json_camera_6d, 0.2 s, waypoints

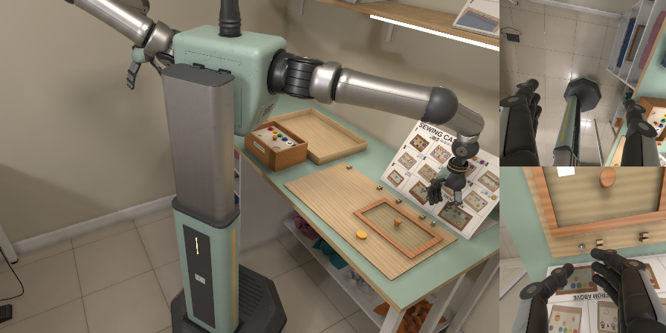R 691 132 1255, -1 83 56, -45 -51 73, 26, tips 0 -23 145, 23 21 146, 0 21 147, -23 21 146. L -441 -370 1505, -1 83 56, 83 -30 46, 126, tips 0 76 145, 23 -74 147, 0 -74 147, -23 -74 147. Base. Camera 917, 2 -83 -56
{"right": {"position": [0.691, 0.132, 1.255], "rotation": [-0.894, 0.245, -0.375, -0.448, -0.509, 0.735], "gripper": 0.026, "thumb": [0.000, -0.023, 0.145], "index": [0.023, 0.021, 0.146], "middle": [0.000, 0.021, 0.147], "ring": [-0.023, 0.021, 0.146]}, "left": {"position": [-0.441, -0.370, 1.505], "rotation": [-0.554, -0.476, 0.683, 0.832, -0.305, 0.463], "gripper": 0.126, "thumb": [0.000, 0.076, 0.145], "index": [0.023, -0.074, 0.147], "middle": [0.000, -0.074, 0.147], "ring": [-0.023, -0.074, 0.147]}, "base": [0.000, 0.000, 0.000]}

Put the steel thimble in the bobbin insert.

{"right": {"position": [0.694, 0.134, 1.257], "rotation": [-0.894, 0.242, -0.377, -0.448, -0.510, 0.735], "gripper": 0.026, "thumb": [0.000, -0.023, 0.145], "index": [0.023, 0.020, 0.146], "middle": [0.000, 0.020, 0.147], "ring": [-0.023, 0.020, 0.146]}, "left": {"position": [-0.438, -0.370, 1.504], "rotation": [-0.553, -0.477, 0.683, 0.833, -0.303, 0.463], "gripper": 0.126, "thumb": [0.000, 0.076, 0.145], "index": [0.023, -0.074, 0.147], "middle": [0.000, -0.074, 0.147], "ring": [-0.023, -0.074, 0.147]}, "base": [0.000, 0.000, 0.000]}
